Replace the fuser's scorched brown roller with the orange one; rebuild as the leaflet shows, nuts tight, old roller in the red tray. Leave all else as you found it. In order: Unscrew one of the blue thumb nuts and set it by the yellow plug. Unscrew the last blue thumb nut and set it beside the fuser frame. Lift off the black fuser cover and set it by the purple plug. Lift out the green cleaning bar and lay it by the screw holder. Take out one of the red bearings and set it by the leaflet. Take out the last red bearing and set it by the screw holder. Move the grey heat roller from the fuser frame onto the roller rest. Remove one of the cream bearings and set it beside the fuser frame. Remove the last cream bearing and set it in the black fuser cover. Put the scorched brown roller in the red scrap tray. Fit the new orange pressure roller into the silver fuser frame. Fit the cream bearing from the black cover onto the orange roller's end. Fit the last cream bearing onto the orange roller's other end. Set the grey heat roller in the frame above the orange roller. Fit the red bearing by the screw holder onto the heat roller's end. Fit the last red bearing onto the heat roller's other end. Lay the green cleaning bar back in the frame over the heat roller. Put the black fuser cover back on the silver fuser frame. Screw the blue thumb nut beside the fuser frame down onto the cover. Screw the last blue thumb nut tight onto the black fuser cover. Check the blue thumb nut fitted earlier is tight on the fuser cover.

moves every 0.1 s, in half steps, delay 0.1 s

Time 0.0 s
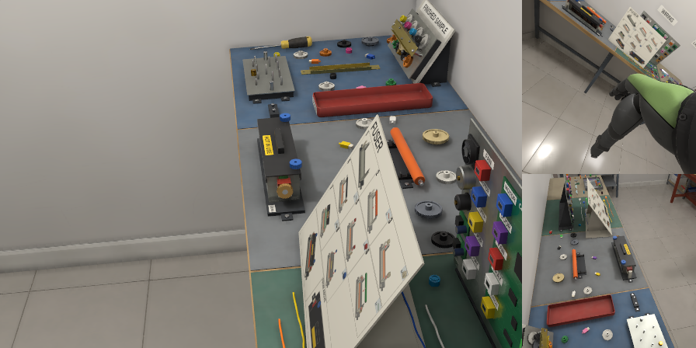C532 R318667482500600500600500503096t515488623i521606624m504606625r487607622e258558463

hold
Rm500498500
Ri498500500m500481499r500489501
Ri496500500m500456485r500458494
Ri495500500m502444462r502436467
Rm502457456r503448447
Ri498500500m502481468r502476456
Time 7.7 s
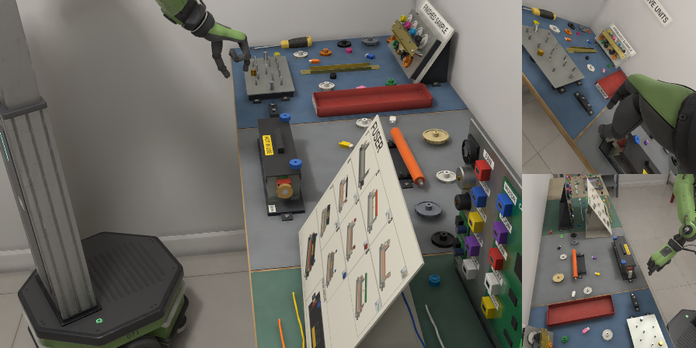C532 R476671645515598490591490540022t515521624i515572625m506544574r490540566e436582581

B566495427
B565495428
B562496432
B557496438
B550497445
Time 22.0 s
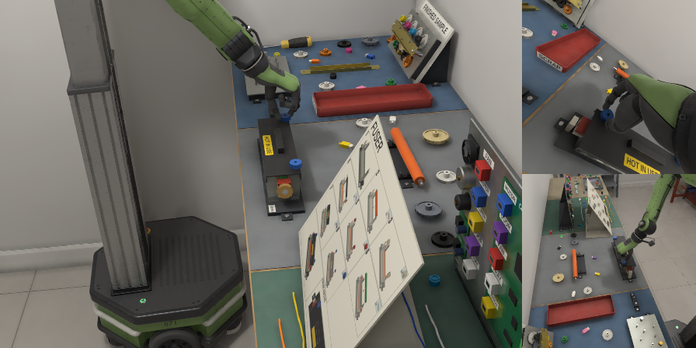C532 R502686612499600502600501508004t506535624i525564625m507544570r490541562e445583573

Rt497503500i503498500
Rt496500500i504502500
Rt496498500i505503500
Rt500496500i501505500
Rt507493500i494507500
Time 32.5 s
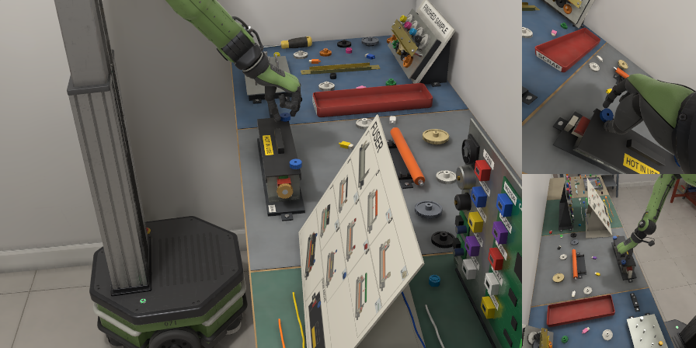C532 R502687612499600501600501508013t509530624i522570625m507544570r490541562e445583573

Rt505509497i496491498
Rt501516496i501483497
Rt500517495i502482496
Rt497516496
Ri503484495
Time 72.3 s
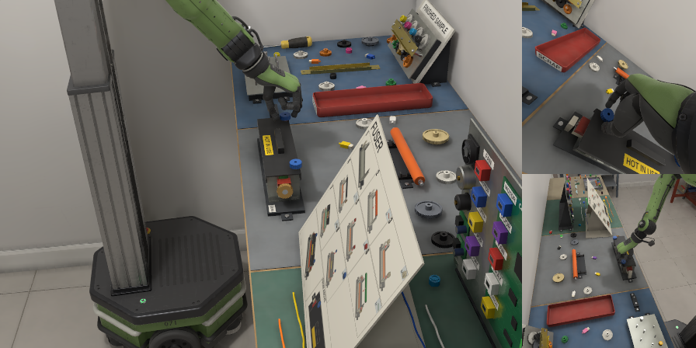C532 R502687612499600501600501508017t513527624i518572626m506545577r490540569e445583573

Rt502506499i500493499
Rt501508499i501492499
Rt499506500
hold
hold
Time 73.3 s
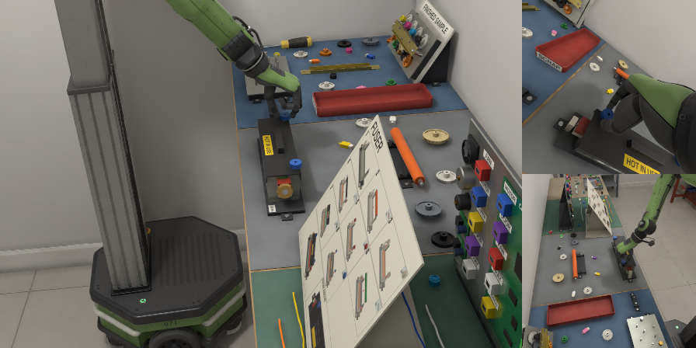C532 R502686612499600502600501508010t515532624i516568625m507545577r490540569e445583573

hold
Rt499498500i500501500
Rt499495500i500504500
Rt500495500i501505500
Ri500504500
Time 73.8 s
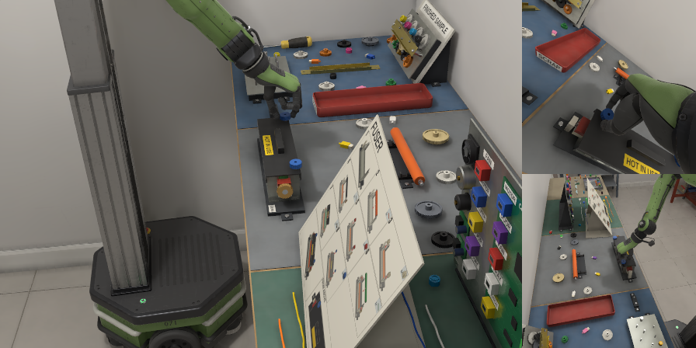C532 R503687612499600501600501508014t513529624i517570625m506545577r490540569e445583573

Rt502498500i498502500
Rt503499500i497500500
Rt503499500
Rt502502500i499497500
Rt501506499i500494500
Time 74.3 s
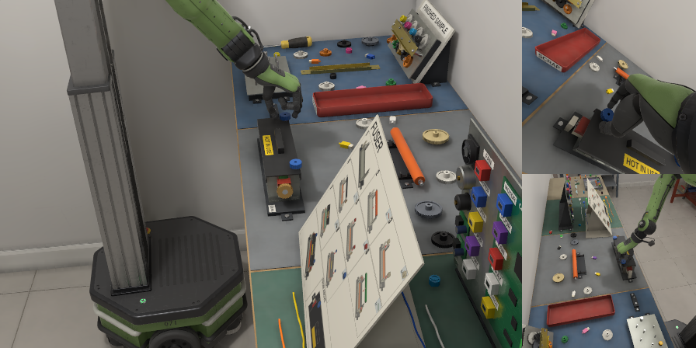C532 R502687612499600501600501508018t516526624i515573625m507545577r490540569e445583573

Rt501508499i501492500
Rt499507499i501493499
hold
hold
hold
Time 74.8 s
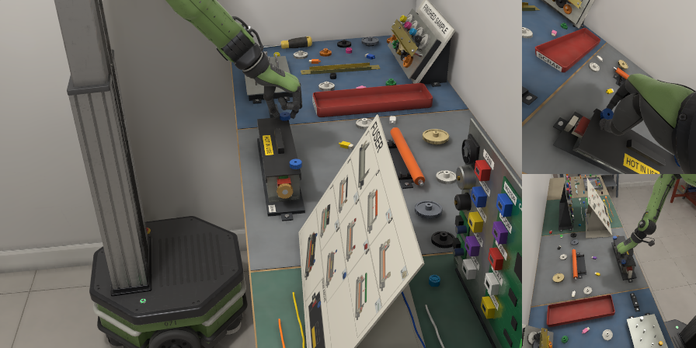C532 R503687612499600502600501508010t516531624i515568625m507545577r490540569e445583573

hold
Rt499504499
hold
hold
hold
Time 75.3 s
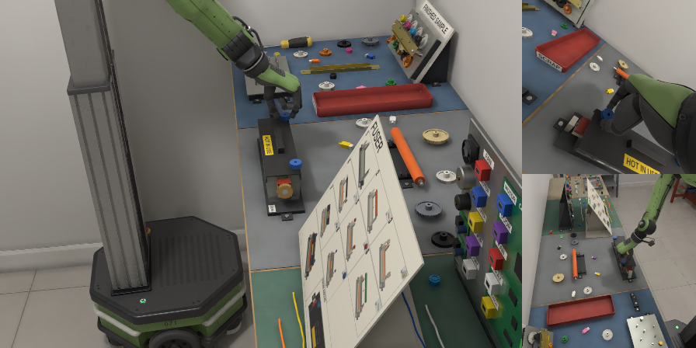C532 R503687612499600502600501508010t515531624i515568625m507545577r490540569e445583573

Rt501504499
Rt501501500i500499500
Rt501496500i500504500
Rt500495500i500505500
hold
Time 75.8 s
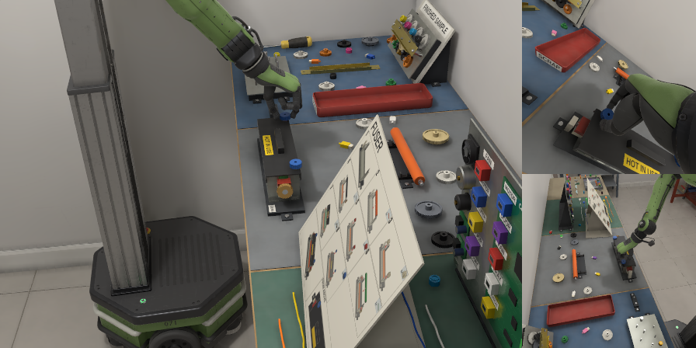C532 R503687612499600501600501508013t516530624i515570625m507545577r490540569e445583573

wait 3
Ri500499500
Rt499498500i500498500m500499498r500500498
Rt499497500r500500497
Rt499501500m500499497
Rt500503500i500491500
Ri500496500
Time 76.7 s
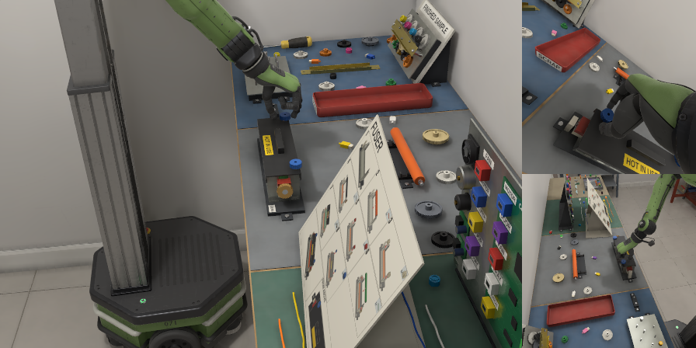C532 R503687612499600501600501508018t515525624i515571625m507544575r490540567e445583573

Rt500503500i500496500
Rt500503501i500501500
hold
Rt500499500i500499500
Rt500503499i501493499m500500499r500500499
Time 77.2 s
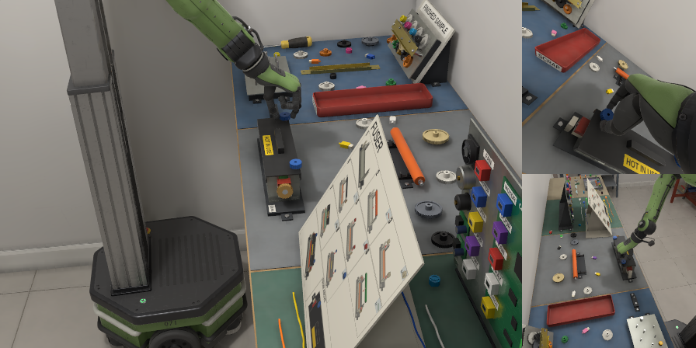C532 R503687612499600501600501508012t515530625i515569626m507544574r490540566e445583573

Rt501509497i502488497m500500497r500500497
Rt501512496i502485496
Rm500500497r500500497
Rt501512497i502486496m500500497r500500497
Rt501511497m500500497
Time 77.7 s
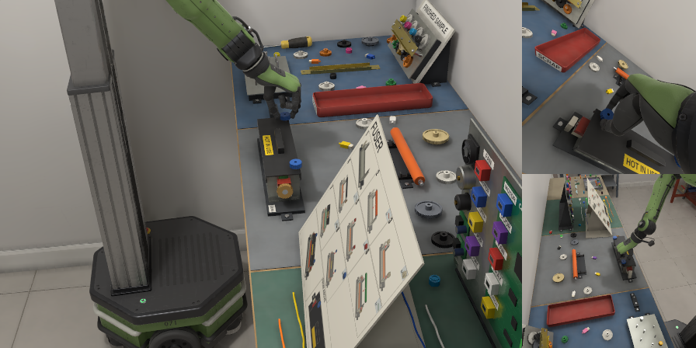C532 R503687612499600501600501508009t515531623i515566625m507544571r490540563e445583573

Ri502485496m500500497r500500497
Rm500500497r500501497
hold
R498492501m500500497r500501497
R498482501e497484499
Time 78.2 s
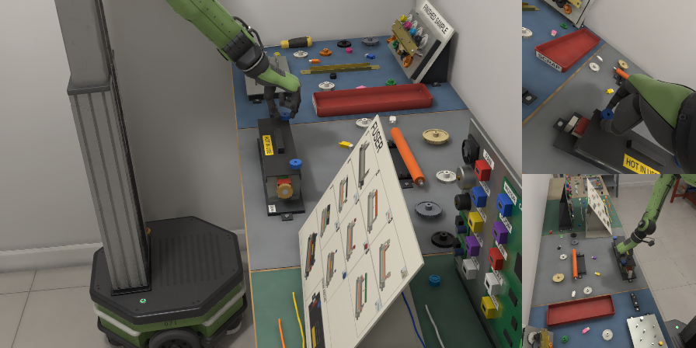C532 R503686612499600502600501508009t515531624i516566625m507544566r490541559e445583573

R498476501m500500497r500501498e497480499
R500482500e497484499
hold
hold
hold
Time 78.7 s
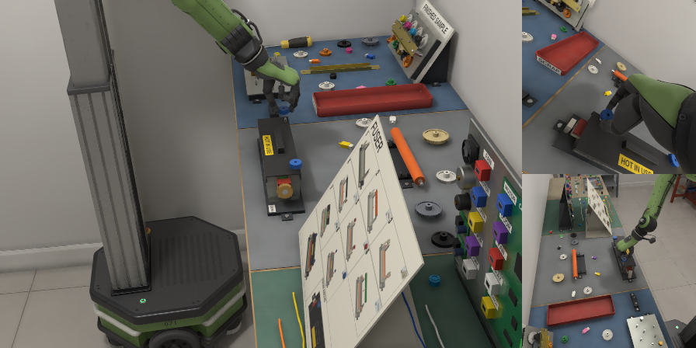C532 R502683612499600502600501508009t515531624i516565625m507544563r490542556e445579573

hold
hold
R520486507
R542472514499500503500
R561462519
R571458523498502501500
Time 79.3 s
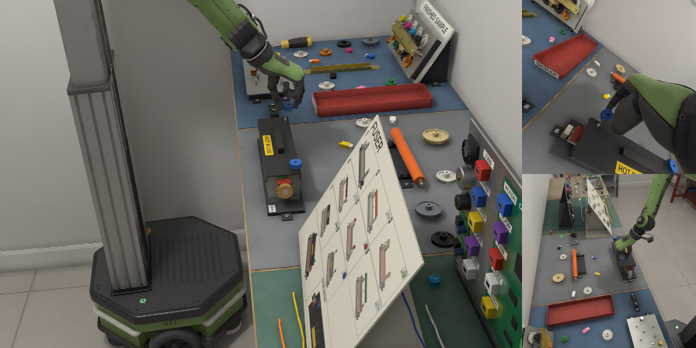C532 R507680613498600501600502508009t515531624i516565625m507544563r490543556e452574576

R575456525497502499500
R571456525498502496500
R559462520
R544470515500500496500
R526482506
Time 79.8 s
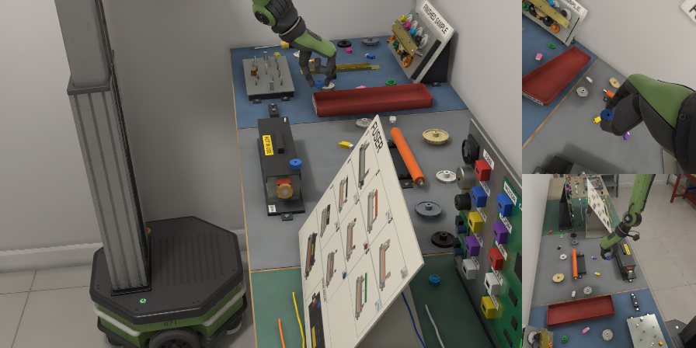C532 R525669619499600500600501507009t515531624i516565625m507544563r490543556e474557591

hold
hold
hold
hold
hold
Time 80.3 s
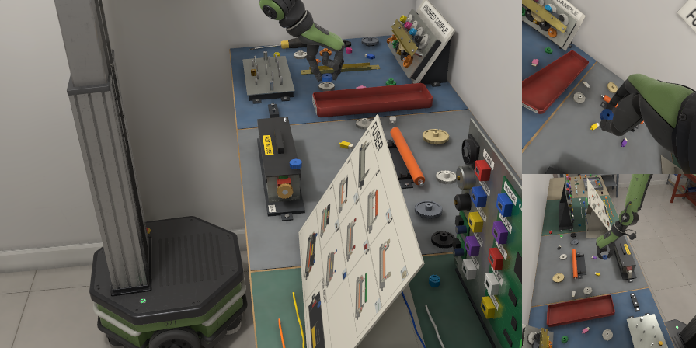C532 R529667620501600500600499507009t515531624i516565625m507544563r490543556e476555594

R500502500
R500510500e500510500
R500524500e500524500
R500538500e500536500
R500548500e505542504
R501556502e512546509
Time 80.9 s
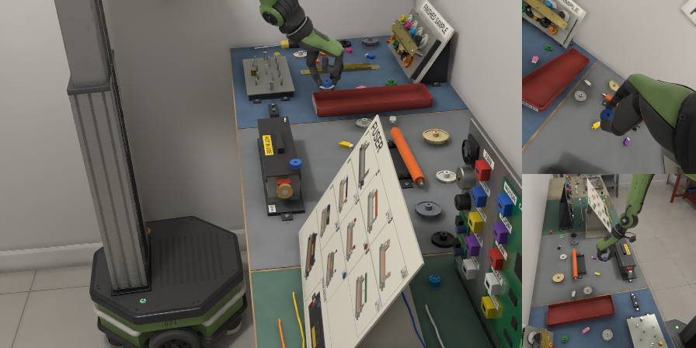C532 R529673620500600500600500507009t515531624i516565625m507544563r490543556e476563594

R501556502e513544511
R501552502t502513496i501487496m500501499r500501499e508544507
R500548500e501544502
R500548500e501544502
R500546500e500544500
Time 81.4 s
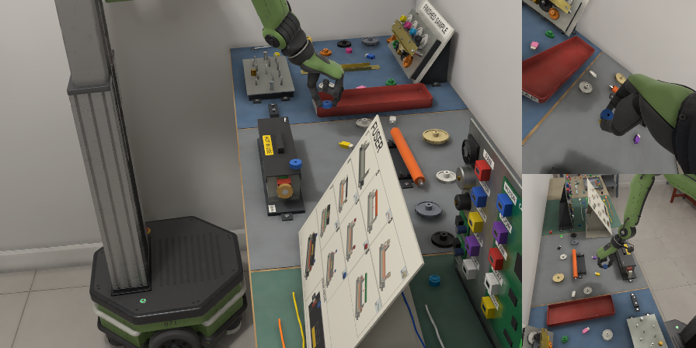C532 R529685620499600499600501506009t516531624i515565625m507545562r490543556e478573595

R501546502e501544502
R501548502e501544502
R501546502e500544500
R501546502e501544502
R500548500e501544502
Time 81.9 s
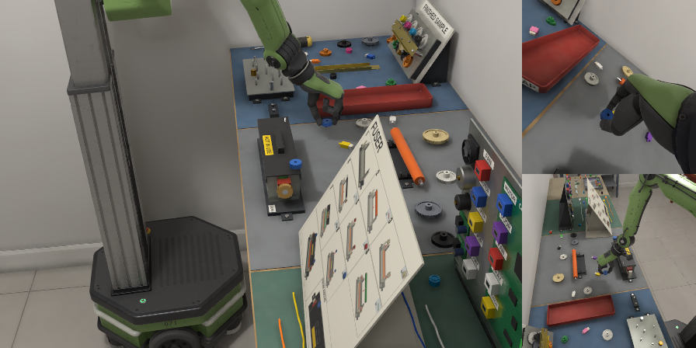C532 R529698620499600499600501506009t516531624i515565625m507545562r490543555e478585595

R500544500e496544497
R500532500e487542489
R500518500e491526491
hold
hold
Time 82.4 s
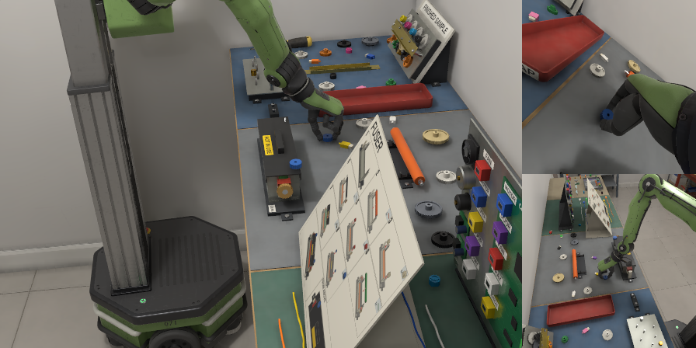C532 R529708620501600500600499507009t516531624i515565625m507545562r490543555e476596594

hold
Rt500512496i502487496
hold
Rt500508498i501492498
Rt500502500i500499500
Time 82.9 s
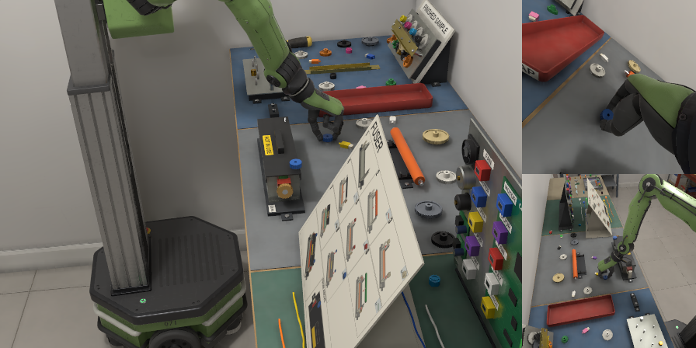C532 R529707620501600500600499507010t515530624i515565625m507545562r490543555e476596594

Rt501499500i500501500
Rt501498500i500503500
Rt501497500i500504500
Rt500496500i500504500
Rt500496500m500499502r500499502
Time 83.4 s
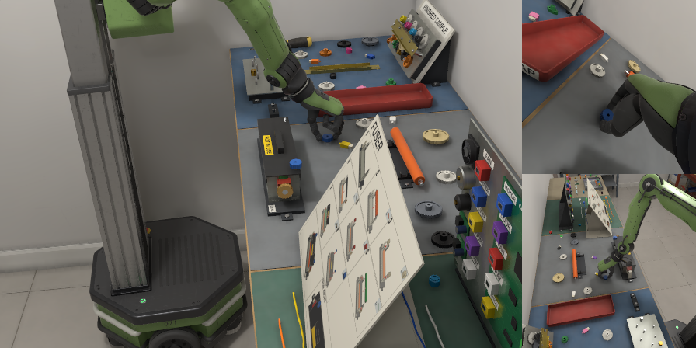C532 R529707620501600500600499507014t516528624i515568625m507545562r490543555e476596594

Rt499496500m500499507r500498506
Rm500498507r500498507
Rm500499507r500498507
Rm499500506r500499505
hold
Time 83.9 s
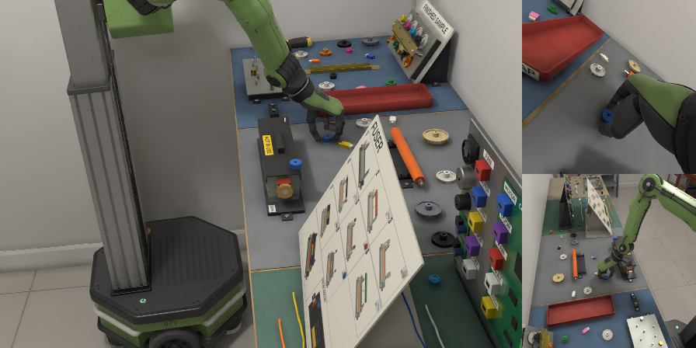C532 R529707620501600500600499507019t515523624i515571625m507543569r490541562e476596594

Rr500500502
hold
hold
R501498502m500500501
R501492502e501490502
R498480501e501478502
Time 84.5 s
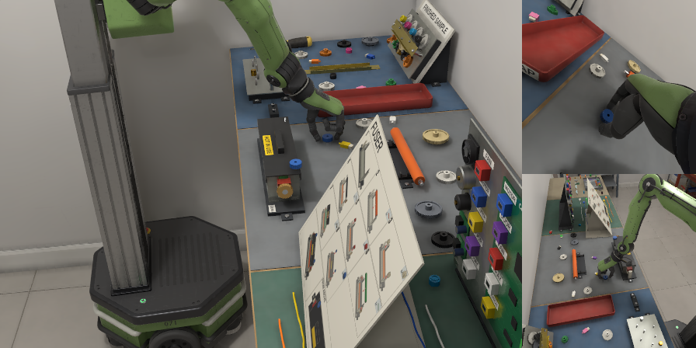C532 R529707620501600500600499507019t515523624i515571625m506543574r490540566e476596594

R498466501e500466500
R498456501e495460496
R500448500e491458491
R499446498e491456491
R497450499e494456494
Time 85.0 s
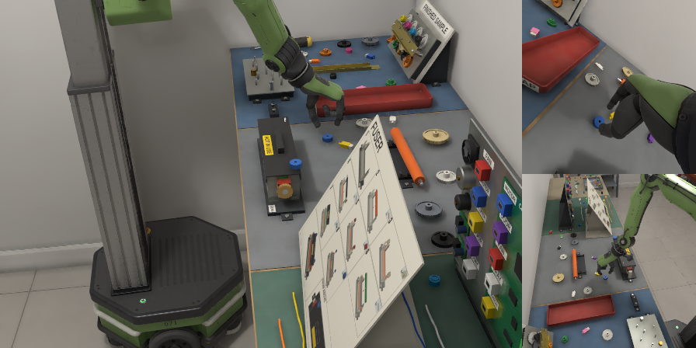C532 R529696620502600500600498507019t515523624i515571625m506543574r490540566e475587593

R498450501e496456497
R500452500e500456500
R500454500e501456502
R500452500e499456498
R498454501e499456498
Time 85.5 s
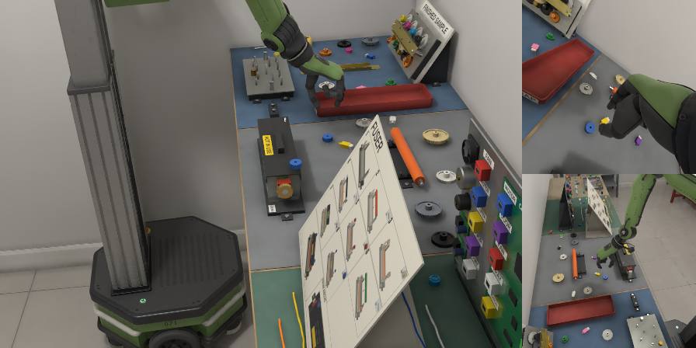C532 R529682620502600500600498507019t515523624i515571625m506543574r490540566e475572592

R497452499e499456498
R499452498e499456498
R500454500e500456500
R498452501e500456500
R498452501e499456498
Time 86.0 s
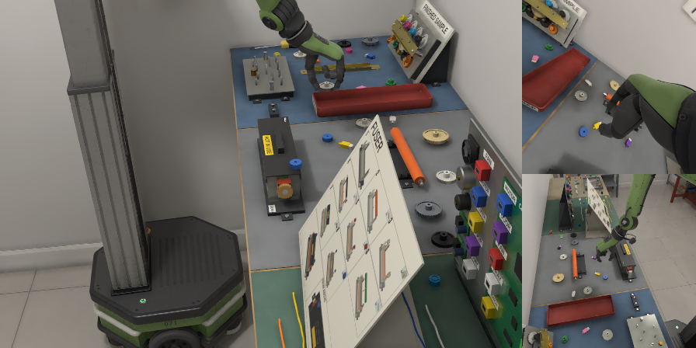C532 R529671620502600500600498507019t515523624i515571625m506543574r490540566e475562592

R500456500e504456503
R500466500e513456511
R500478500e509472509
Re504490503
hold
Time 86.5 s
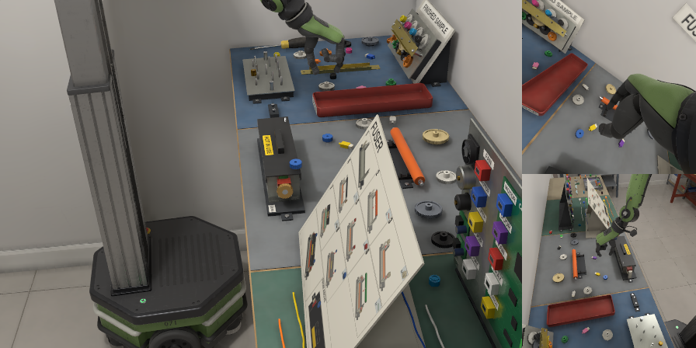C532 R529662620501600500600500507019t515523624i515571625m506543574r490540566e476551594

hold
hold
hold
R490508473t500498500i500501500
R478518443501500497500
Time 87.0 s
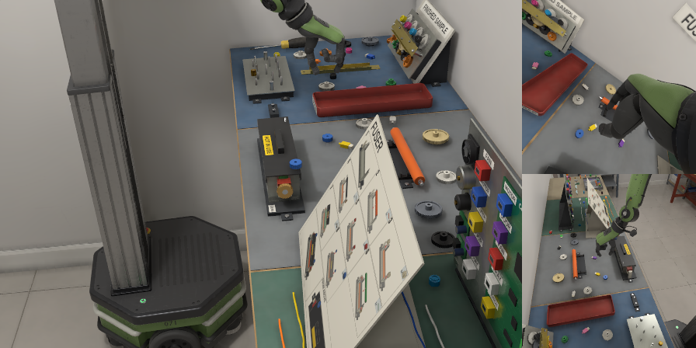C532 R529663619501600500600499507019t515523624i515571625m506543574r490540566e476551594

R470526419501500493500
R468530411499500489500
R471534413497500490500
R477534424495500491500
R485528442504494498500
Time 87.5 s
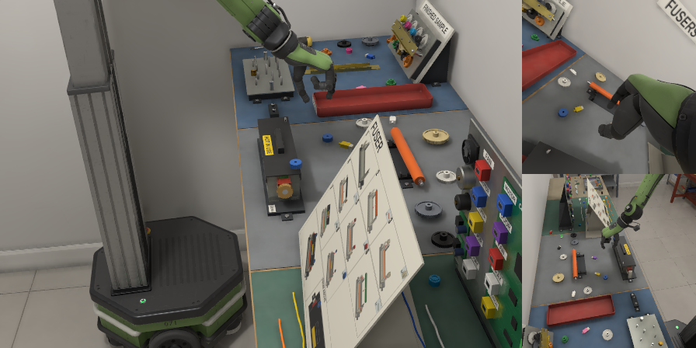C532 R521671597508600499599492507022t515521624i515573625m506543574r490540566e452568576

R491518457515490506500
R491512457518488513500
R486510449517490518500
R477514433509496516500
R468520420500502509500
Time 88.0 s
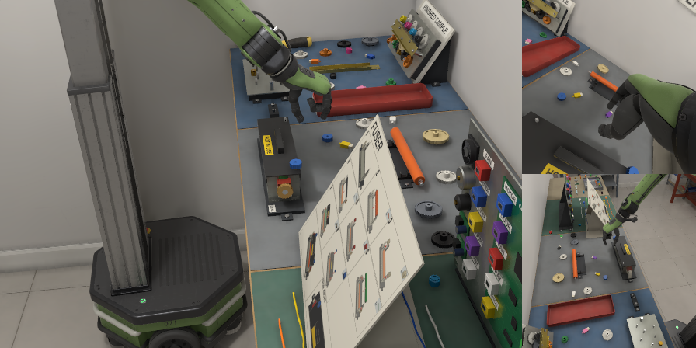C532 R517675584499599511599499515022t515521624i515573625m506543574r490540566e447573573

R464522413492506502500
R462522414488508499500
R465522423485508497500
R473518437484508495500
R484510463
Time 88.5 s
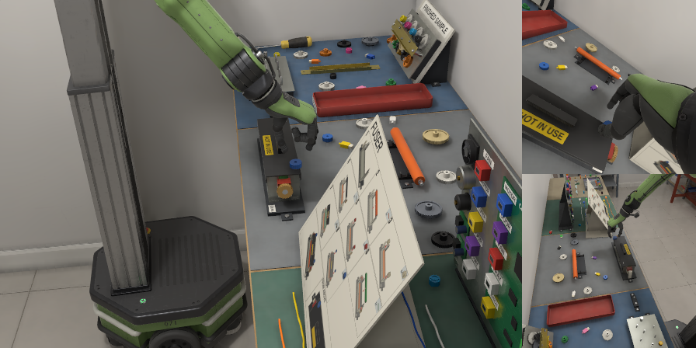C532 R508681561499600503600501509022t515521624i515573625m506543574r490540566e440578572

hold
hold
hold
hold
hold
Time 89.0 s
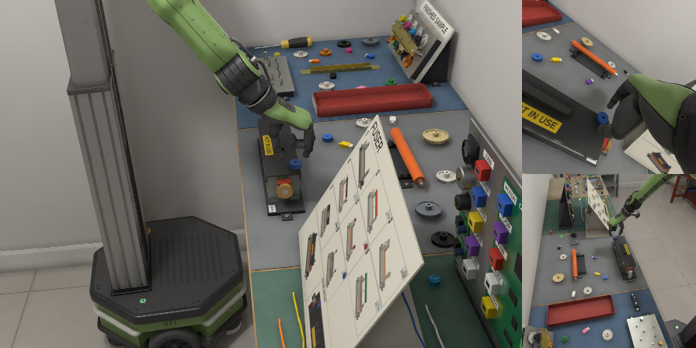C532 R507682558500600500600500507022t515521624i515573625m506543574r490540566e438580571

R501498502
hold
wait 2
R500504500
R500514500e500516500
R500524500e500526500
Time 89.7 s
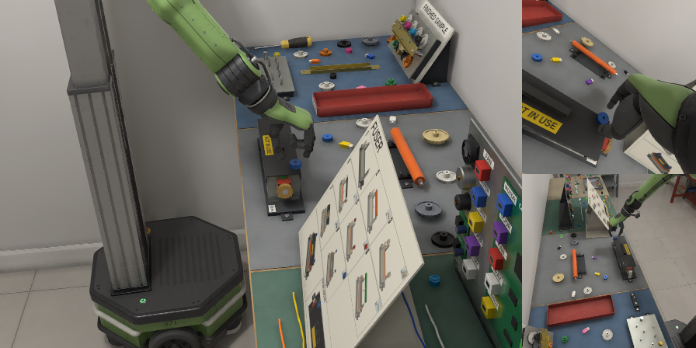C532 R507683558500600500600500508022t515521624i515573625m506543574r490540566e438580572

R503524501e500526500
R503514501
hold
R498498501
hold
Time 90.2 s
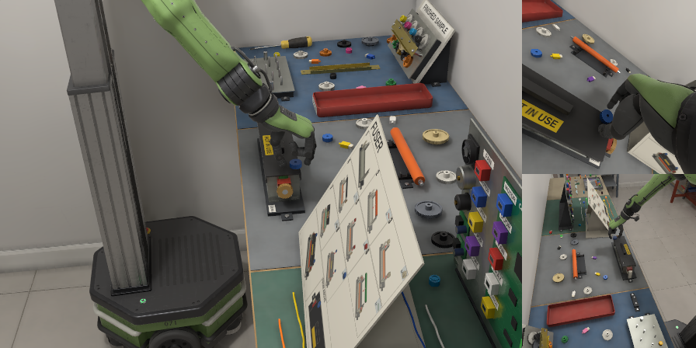C532 R507687558500600500600500507022t515521624i515573625m506543574r490540566e438585572

hold
Rt500503500i500497500
Rt500504500i500495500
hold
Rt500503501i500495500
Rt500503501i500495500
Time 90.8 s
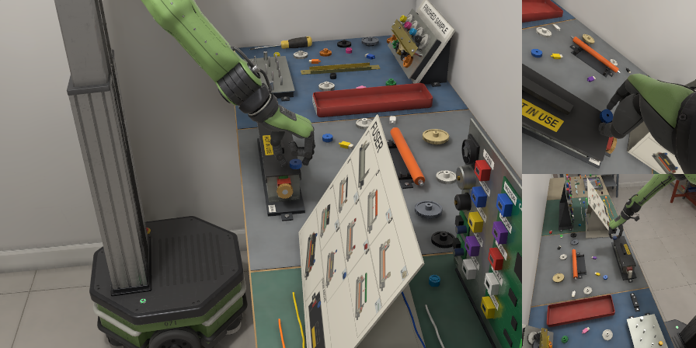C532 R507687558500600500600500508017t515524624i515569625m506543574r490540566e438585572

Rt500503500i500495500
Rt500505500i500499500
Rt500506500
Ri500501499
Rt500502499i500495499
